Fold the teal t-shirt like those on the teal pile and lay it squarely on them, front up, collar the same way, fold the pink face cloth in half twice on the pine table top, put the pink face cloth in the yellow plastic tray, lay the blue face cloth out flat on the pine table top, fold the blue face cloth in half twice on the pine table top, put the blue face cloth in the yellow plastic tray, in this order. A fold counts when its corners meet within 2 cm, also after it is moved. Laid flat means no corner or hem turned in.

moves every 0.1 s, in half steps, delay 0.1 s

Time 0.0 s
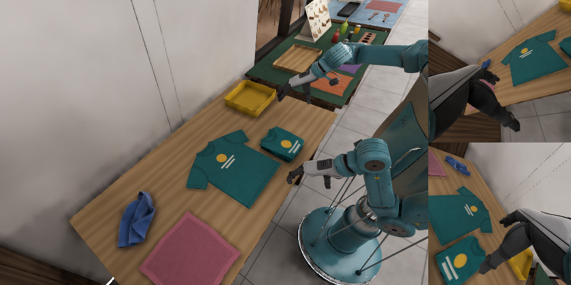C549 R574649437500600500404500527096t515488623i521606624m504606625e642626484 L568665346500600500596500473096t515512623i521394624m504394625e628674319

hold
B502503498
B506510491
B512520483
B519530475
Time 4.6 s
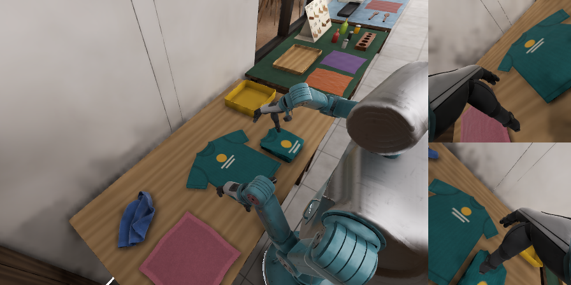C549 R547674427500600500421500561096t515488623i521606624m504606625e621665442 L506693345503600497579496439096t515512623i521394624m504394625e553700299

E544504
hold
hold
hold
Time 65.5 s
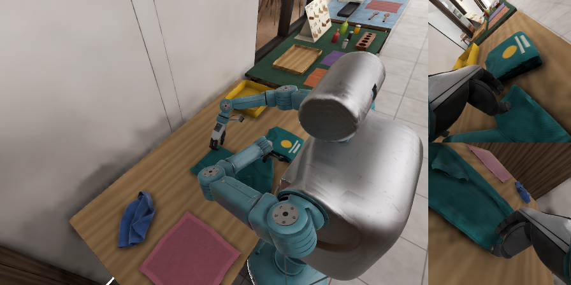C549 R491722439500600499438500421029t515525624i521569625m504569625e570654448 L548722418500600500469500405029t515475624i521431625m504432625e489660345

R498518501 L500516500e510526490
R501518502 L500516500e510524490
R501518502 L500516500e508522491
R501516502 L498514501e507520492
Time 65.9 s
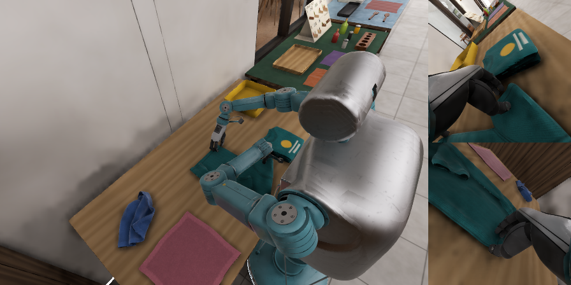C549 R491725440500600499438500421029t515525624i521569625m504569625e569656446 L549725418500600500469500405029t515475624i521431625m504432625e491664344

Le503512495
R500502500 L500502500
hold
L500502500
Rt500502500i500497500m500497500 Lt500498500i500501500m500503500
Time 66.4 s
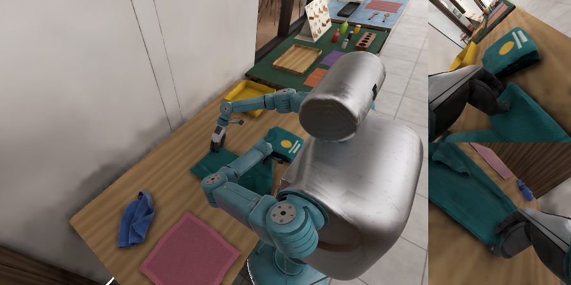C549 R491727440500600499438499421029t515525624i521569625m504569625e568657446 L548727418500600500469500405029t515475624i521431625m504432625e492666343

Rt500504500i500495500m500495500 Lt500496500i500504500m500505500
Ri500495500 Lm500505500
Rt500504500i500494500m500495500 Lt500496500i500504500m500505500
Rt500504500i500494500m500495500 Lt500496500i500504500m500505500
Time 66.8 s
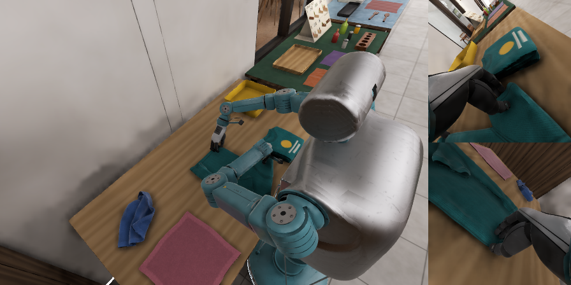C549 R491727440500600499438499421021t515528624i521564626m504565625e568657446 L548727418500600500469500405023t515473624i521435625m504436625e492666343

Ri500494500m500495500 Lt500496500m500505500
Rt500503500i500494500m500495500 Lt500495500i500504500m500505500
Rt500504500i500494499m500495500 Lt500495500i500504500m500505500
Rt500504500i500493499m500495500 Lt500495500i500504500m500506500
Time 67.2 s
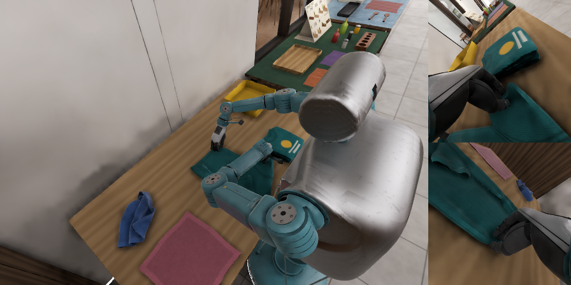C549 R491727440500600499438499421012t515531624i521558626m504559625e568657446 L548727418500600500469500405014t515469625i521439625m504442626e492666343

Rt500504500i500493499m500495500 Lt500495500i500504500m500506500
Rt500505500i500495500m500495500 Lt500494500i500504501m500506500
Rt500505500i500495500m500495500 Lt500494499i500504500m500506499
Rt500506500i500495499m500495500 Lt500494500i500506500m500506499
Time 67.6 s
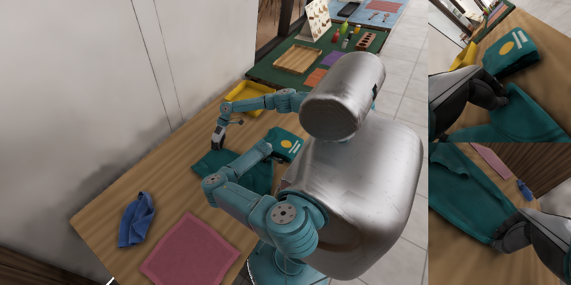C549 R491727440500600499438500421002t515535625i521552626m504553626e568657446 L548726418500600500469500405004t515464625i521443626m504448626e492666343

Rt500506500i500495499m500494500 Lt500494500i500507500
Rt501507499 Lt500496500i500506499
Rt501508498i499495498m500496498
Rt502520493i498489496m501492496 Lt501484495i499510497m501506497
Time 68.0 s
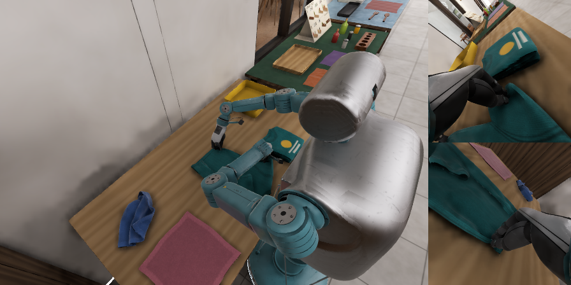C549 R491726440500600499438499421000t514537626i521548625m504550627e568657446 L548726419500600500469500405000t515463626i521449626m504451627e492666343

Rt504530487i498483492m501489494 Lt502473490i498515494m501509495
Rt504533485i498483491m501488493 Lt503466484i498520490m501512493
hold
hold
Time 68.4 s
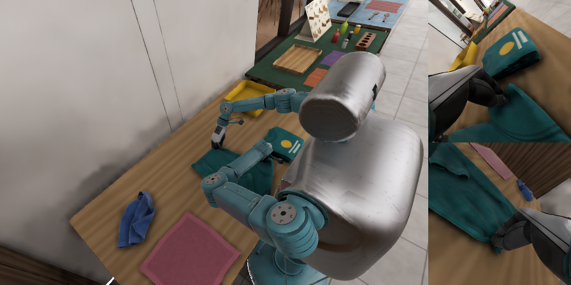C549 R491727440500600499438500421000t514540625i520545624m504549626e568657446 L548726418500600500469500405000t515462626i520449626m504451626e492666343

hold
R500504500
R500502500 L499500498500502500500
R499498498 L498492497e498504494
R499494498 L495484494500504500500e494506489
R498492497 L495476491e491502489
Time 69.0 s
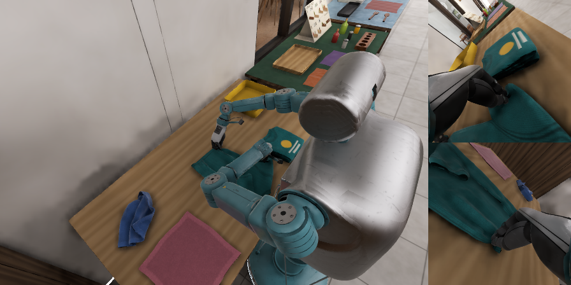C549 R491726440500600499438500421000t514540625i521545624m506550627e568657446 L548726418500600500468500405000t515461625i521449626m505451626e491667342

R498490497 L494472489500504500500e488496491
R496488495 L491472489500506500500
R496486495 L489470486500508500500
R495486494 L488468481499510498500
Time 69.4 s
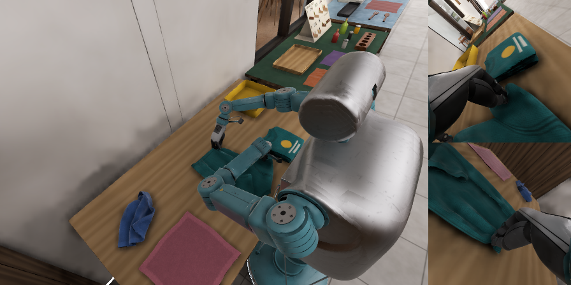C549 R490724439500600499438500421000t514540625i521545624m506550627e568656446 L547720416500600501465500406000t515461625i521449626m505451626e489666340

R495486494 L485468478499512498500
R494486492 L483470475500512500500
R494486492 L479470473500514500500
R493486491 L479472470498516501500
